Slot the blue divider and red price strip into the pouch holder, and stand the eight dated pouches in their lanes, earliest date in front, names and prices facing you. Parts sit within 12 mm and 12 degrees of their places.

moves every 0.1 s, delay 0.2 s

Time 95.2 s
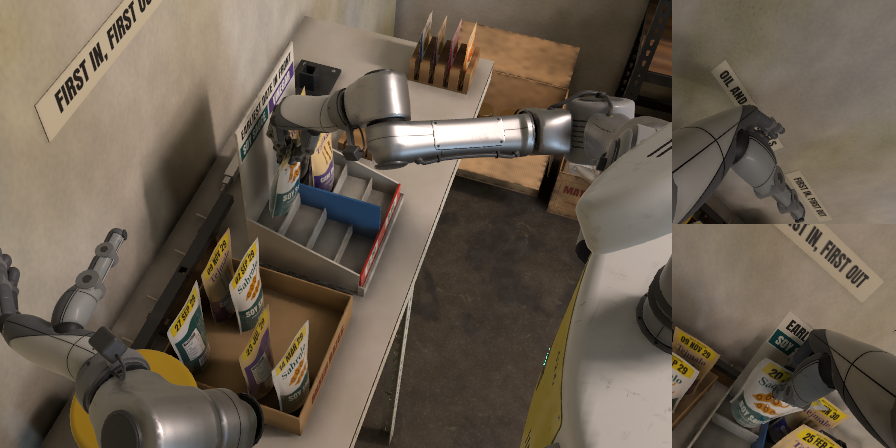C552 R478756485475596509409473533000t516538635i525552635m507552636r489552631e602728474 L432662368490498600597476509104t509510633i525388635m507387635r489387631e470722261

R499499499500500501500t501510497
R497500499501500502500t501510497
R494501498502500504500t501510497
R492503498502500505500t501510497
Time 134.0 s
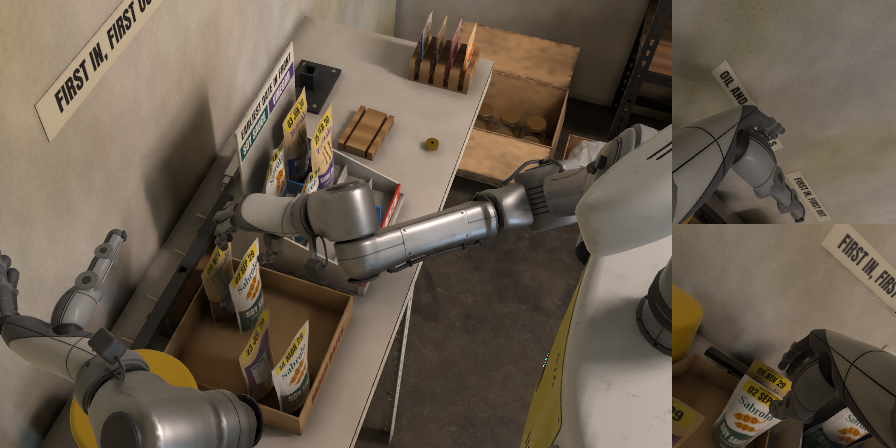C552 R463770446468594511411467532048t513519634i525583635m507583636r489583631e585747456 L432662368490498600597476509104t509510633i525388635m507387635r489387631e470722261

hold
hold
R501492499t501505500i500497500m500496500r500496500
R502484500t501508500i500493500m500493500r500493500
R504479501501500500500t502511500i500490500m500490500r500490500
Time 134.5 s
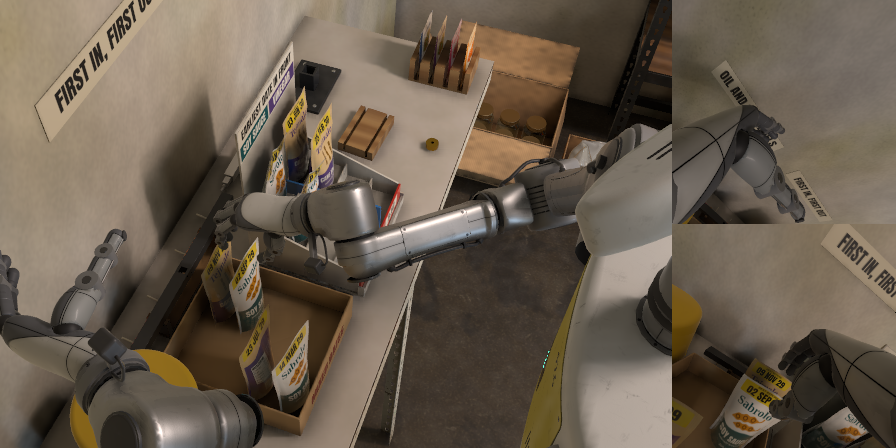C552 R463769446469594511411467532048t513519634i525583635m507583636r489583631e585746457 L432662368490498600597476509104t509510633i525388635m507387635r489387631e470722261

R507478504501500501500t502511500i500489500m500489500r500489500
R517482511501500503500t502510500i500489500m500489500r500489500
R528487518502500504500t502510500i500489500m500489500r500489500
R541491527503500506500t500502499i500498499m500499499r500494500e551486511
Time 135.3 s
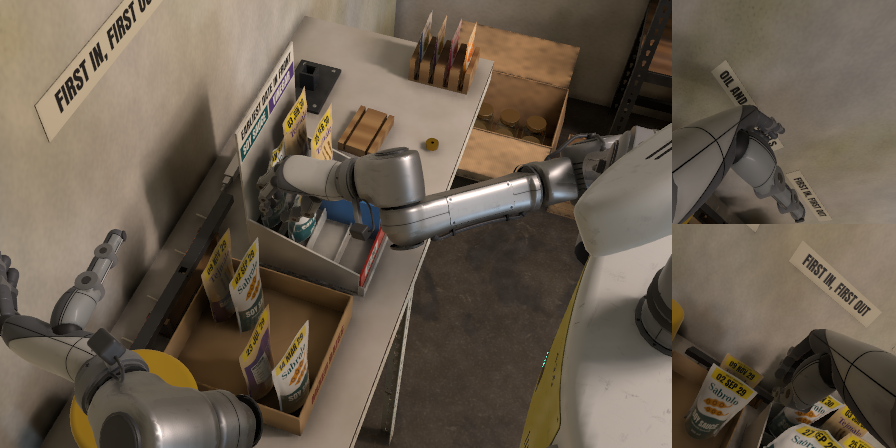C552 R483757461458590515416456530011t517538634i524564635m507565635r489563632e614737463 L432662368491498600597476508104t509510633i525388635m507387635r489387631e470722261

R533527522503500505500t501506498i500497499m500498499
R521537513t500501500i500499500m500499500
R511542506501501501500m500499500
R504535502500501501500
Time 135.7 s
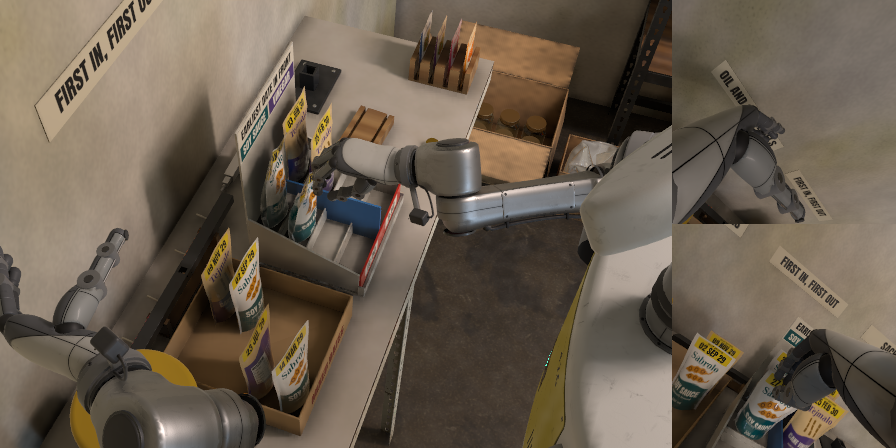C552 R499765472451585518420448528005t517540633i525561635m506562635r489562631e632738452 L432662368491498600597476509104t509510633i525388635m507387635r489387631e470722261

R501524500
R497511501
R492503503
R490499504
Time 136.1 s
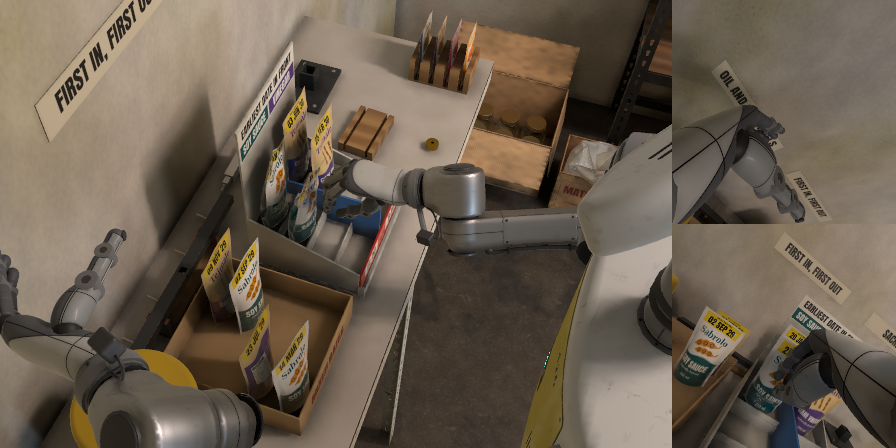C552 R500779474450585518420447529006t517539634i525561636m506561635r489562631e631744443 L432662368491498600597476509104t509510633i525388635m507387635r489387631e470722261

R490499505
R489498505
R489498505
R490499504
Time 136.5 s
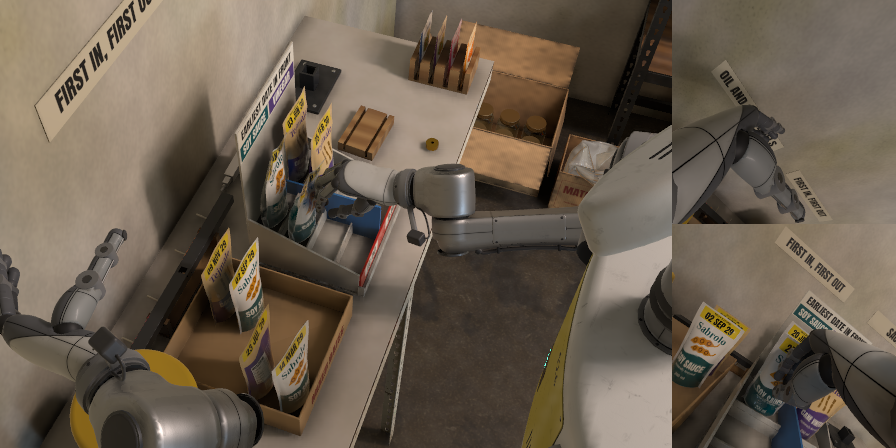C552 R496779476450585518420447529006t517539634i525561636m506561635r489562631e626745446 L432662368490498600597476509104t509510633i525388635m507387635r489387631e470722261

R490499504
R490499504
R491499504e489498509
R495499502
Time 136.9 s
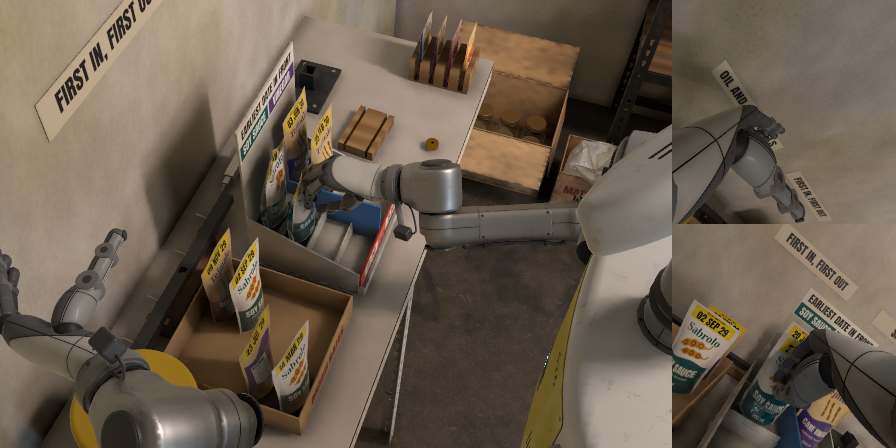C552 R491779478450585518420447529006t517539634i525561635m506561635r489562631e622746448 L432662368490498600597476509104t509510633i525388635m507387635r489387631e470722261

hold
hold
R501499499
hold
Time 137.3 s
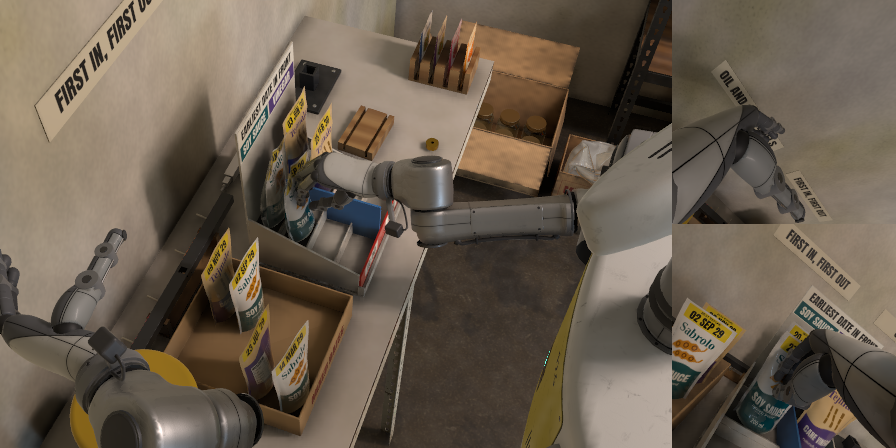C552 R489779479450585518420447529006t517539634i525561635m506561635r489562631e620745450 L432662368490498600597476509104t509510633i525388635m507387635r489387631e470722261

hold
hold
R500500499i501501500
hold
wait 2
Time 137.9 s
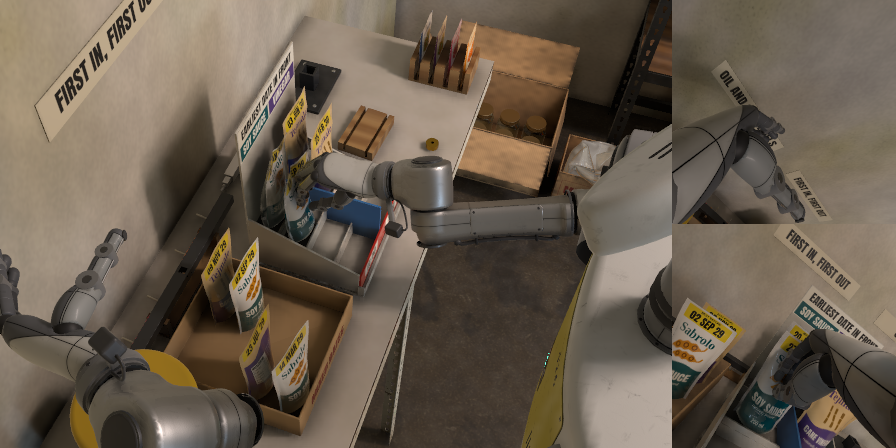C552 R488779479450585518420447529006t517539635i525561635m506561635r489562631e620745450 L432662368490498600597476509104t509510633i525388635m507387635r489387631e470722261

hold
hold
Ri499501500
hold
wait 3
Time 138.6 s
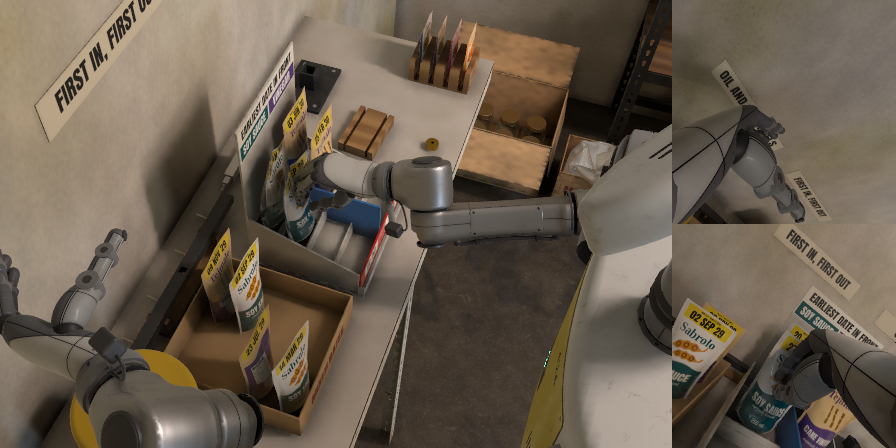C552 R488779479450585518420447529006t517539635i524562635m506561635r489562631e620745450 L432662368490498600597476509104t509510633i525388635m507387635r489387631e470722261

Ri500500501
hold
hold
Ri501500500
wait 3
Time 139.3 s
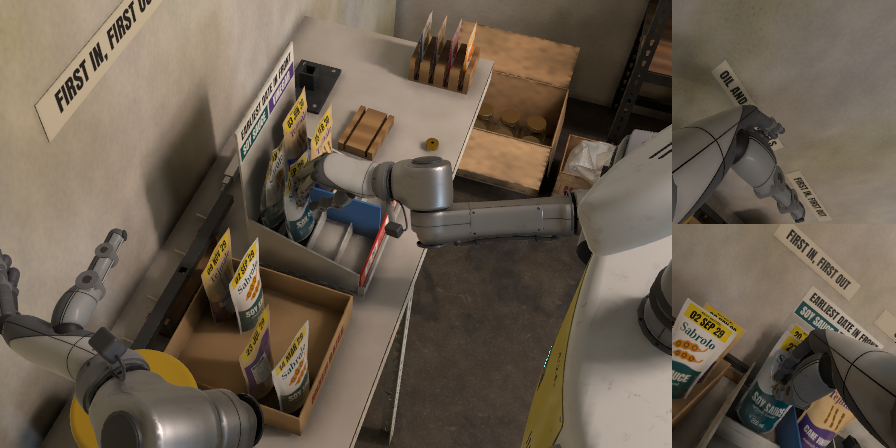C552 R488779479450585518420447529006t517539635i525561636m506561635r489562631e620745450 L432662368490498600597476509104t509510633i525388635m507387635r489387631e470722261

hold
hold
Ri500500499
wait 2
Ri500501500
hold
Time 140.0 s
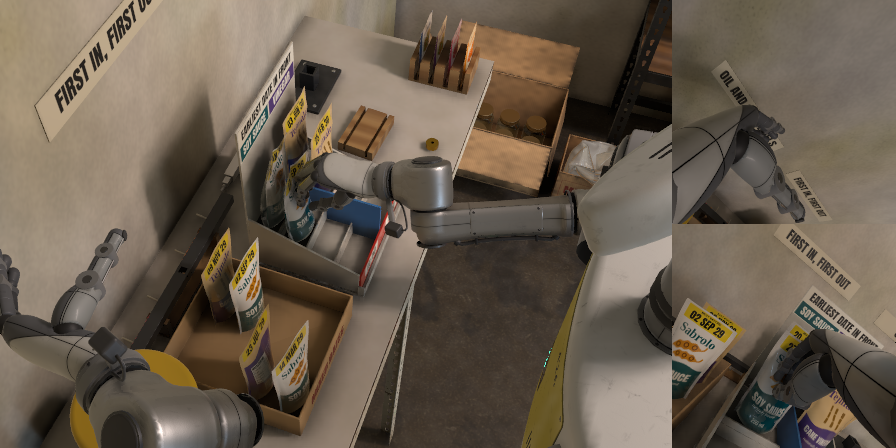C552 R488779479450585518420447529006t517539635i525561635m506561635r489562631e620745450 L432662368490498600597476509104t509510633i525388635m507387635r489387631e470722261

Ri499501501
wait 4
Ri501501500
hold
hold
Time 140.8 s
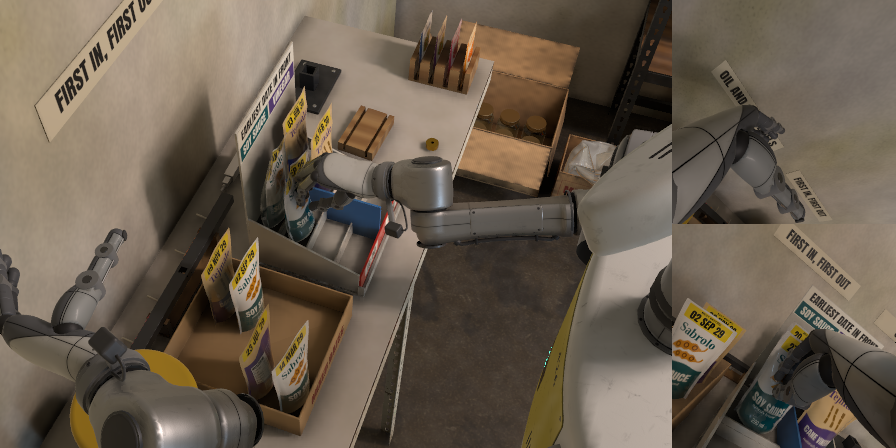C552 R488779479450585518420447529006t517539635i524561635m506561635r489562631e620745450 L432662368490498600597476509104t509510633i525388635m507387635r489387631e470722261

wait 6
Ri500500501
hold
hold
R499499500
R497498502
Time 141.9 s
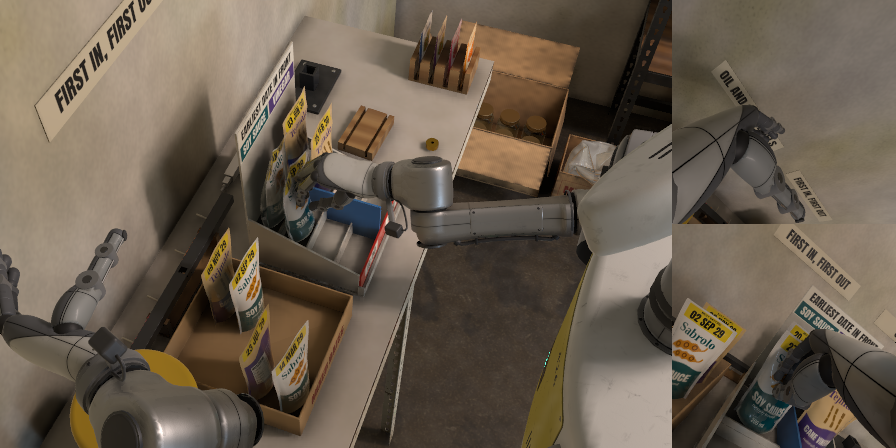C552 R488779479450585518420447529006t517539635i525561636m506561635r489562631e620745450 L432662368490498600597476509104t509510633i525388635m507387635r489387631e470722261

R495497503i500501500
R494496503
R494496503500499500500
R495496503i500501500
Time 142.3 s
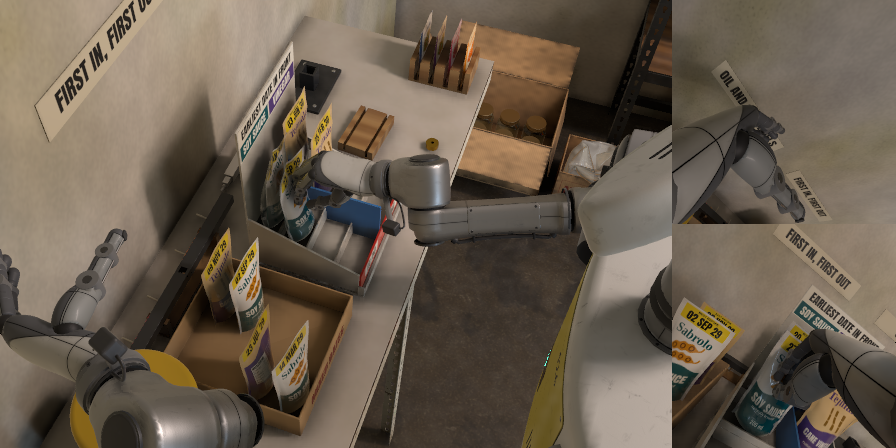C552 R487778480450585518420447529006t517539635i525561636m506561635r489562631e618745451 L432662368490498600597476509104t509510633i525388635m507387635r489387631e470722261

R497497502500500500500
hold
R503498498i500502500
R507497496
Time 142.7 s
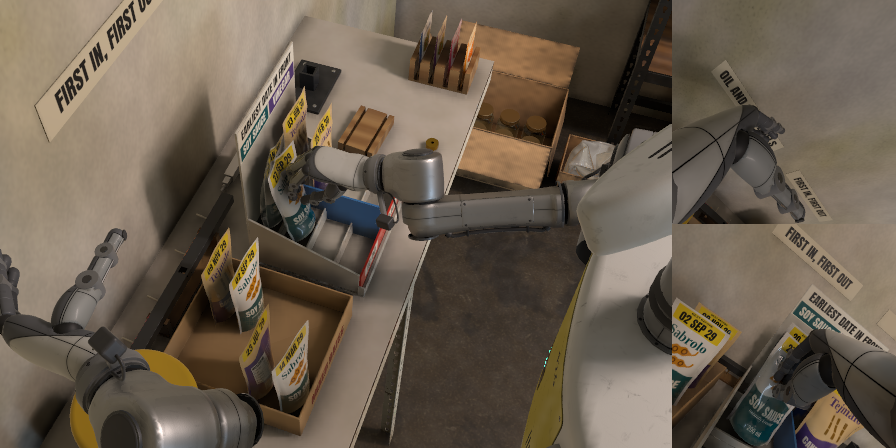C552 R485777481450585518420447528006t517539635i525560635m506561635r489562631e616744453 L432662368490498600597476509104t509510633i525388635m507387635r489387631e470722261

R511498495500500499500
R512498494
R512498494
R512498494i500499500
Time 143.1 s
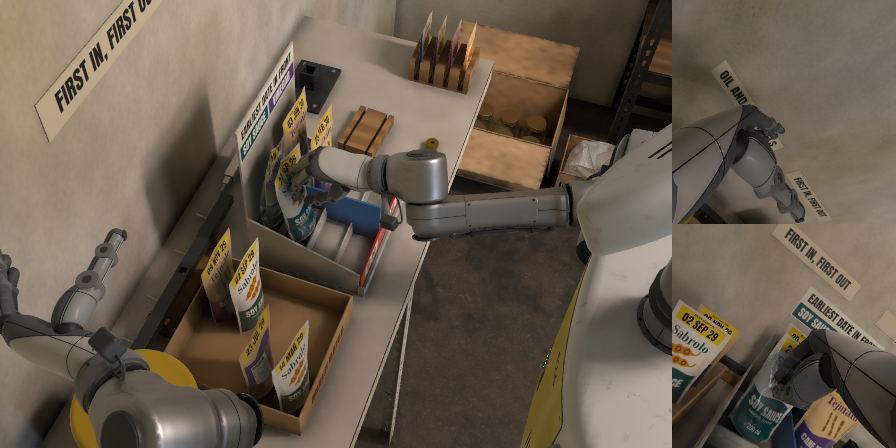C552 R488777480451585518420448528006t517539635i525562635m506561635r489562631e620743453 L432662368491498600597476509104t509510633i525388635m507387635r489387631e470722261

R511499494499500499500
R511498494
R512498494500500499500
R512498494
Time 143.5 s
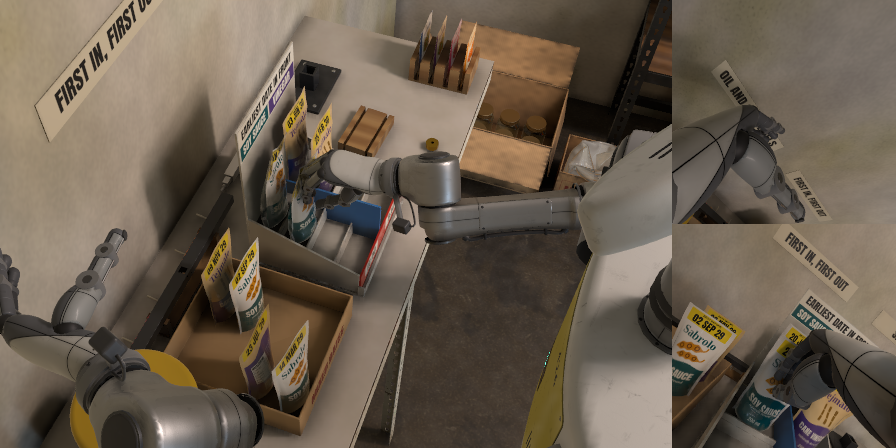C552 R492776478452586517419449529006t517539635i525561635m506561635r489562631e625742452 L432662368491498600597476509104t509510633i525388635m507387635r489387631e470722261

R512498494500500499500
R511498494
R508498495
hold
